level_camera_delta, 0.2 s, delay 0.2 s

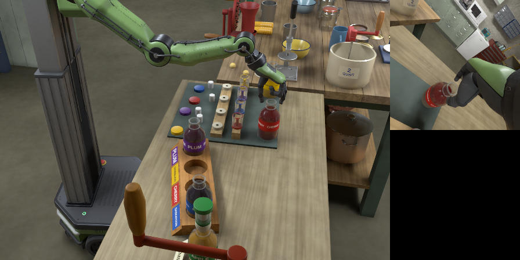R 259 776 1232, -2 99 -14, 99 0 -14, 32, tips 15 14 124, 15 79 126, 6 44 74, -10 40 66. Base. Camera 941, 0 59 81, 100 1 0

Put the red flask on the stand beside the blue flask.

R500511500500500500489t500507500i500491499m500500499r500500499 B500500500
